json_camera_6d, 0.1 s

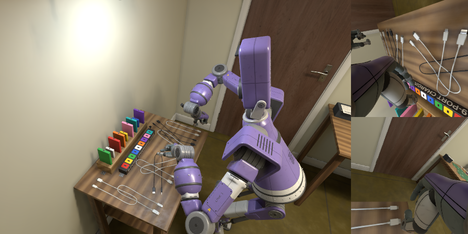R 155 50 1408, -6 73 68, 82 -35 45, 13, tips 18 27 106, 17 67 107, 6 43 74, -10 40 66. L -76 189 1146, -87 12 49, -48 7 -87, 20, tips 15 -29 125, 24 -64 126, 6 -64 125, -10 -40 66. Base. Camera 1049, 8 -74 -66
{"right": {"position": [0.155, 0.050, 1.408], "rotation": [-0.568, -0.583, 0.582, 0.821, -0.351, 0.450], "gripper": 0.013, "thumb": [0.018, 0.027, 0.106], "index": [0.017, 0.067, 0.107], "middle": [0.006, 0.043, 0.074], "ring": [-0.010, 0.040, 0.066]}, "left": {"position": [-0.076, 0.189, 1.146], "rotation": [0.139, 0.990, 0.007, -0.480, 0.074, -0.874], "gripper": 0.020, "thumb": [0.015, -0.029, 0.125], "index": [0.024, -0.064, 0.126], "middle": [0.006, -0.064, 0.125], "ring": [-0.010, -0.040, 0.066]}, "base": [0.000, 0.000, 0.000]}

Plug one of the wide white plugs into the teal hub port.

{"right": {"position": [0.161, 0.058, 1.405], "rotation": [-0.766, -0.474, 0.435, 0.640, -0.495, 0.589], "gripper": 0.014, "thumb": [0.018, 0.027, 0.106], "index": [0.017, 0.067, 0.107], "middle": [0.006, 0.043, 0.074], "ring": [-0.010, 0.040, 0.066]}, "left": {"position": [-0.076, 0.189, 1.146], "rotation": [0.138, 0.990, 0.008, -0.481, 0.074, -0.874], "gripper": 0.020, "thumb": [0.015, -0.029, 0.125], "index": [0.024, -0.064, 0.126], "middle": [0.006, -0.064, 0.125], "ring": [-0.010, -0.040, 0.067]}, "base": [0.000, 0.000, 0.000]}
